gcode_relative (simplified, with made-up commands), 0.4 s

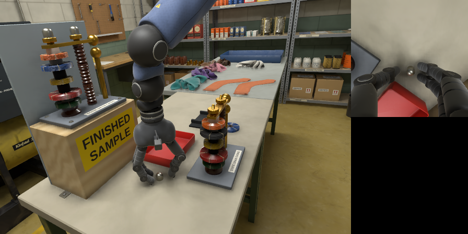R 678 -469 902, 0 0 -100, 97 23 0, 40, tips 0 -33 176, 15 28 177, -15 30 177. Base. Camera 560 31 1306, 11 -91 -41, -99 -8 -8

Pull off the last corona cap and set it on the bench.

G91 G1 X0.4 Y-0.3 Z3.7 A0.0 B0.0 C0.0 S3.9
M100 (thumb) 0.0 28.1 -7.9
M100 (index) 0.0 -18.5 -5.1
M100 (middle) 0.0 -22.4 -5.1
